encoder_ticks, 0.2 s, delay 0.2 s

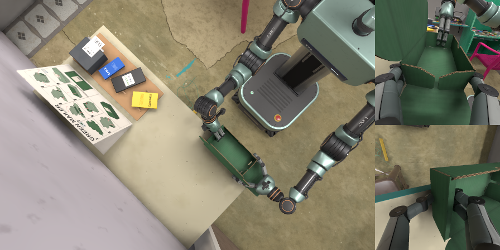R joints 35 -7 79 20 -105 -81, 603 -88 885, 9 43 -90, -4 90 43, 15, tips 0 -14 142, 12 19 146, -12 18 146. L joints 39 10 45 82 -95 -3, 608 113 894, 1 -96 -27, -100 -3 5, 117, tips 0 67 147, 12 -66 148, -12 -68 148. Torso joints 690. Base. Camera 793 -78 2337, -9 -9 -99, -72 70 0
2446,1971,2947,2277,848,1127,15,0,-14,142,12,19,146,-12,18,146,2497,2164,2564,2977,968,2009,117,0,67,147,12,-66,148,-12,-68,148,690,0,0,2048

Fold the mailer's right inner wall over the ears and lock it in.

2443,1989,2946,2327,856,1128,0,0,7,133,12,-8,133,-12,-8,133,2499,2167,2561,2977,966,2007,103,0,59,150,12,-61,150,-12,-57,151,690,0,0,2048
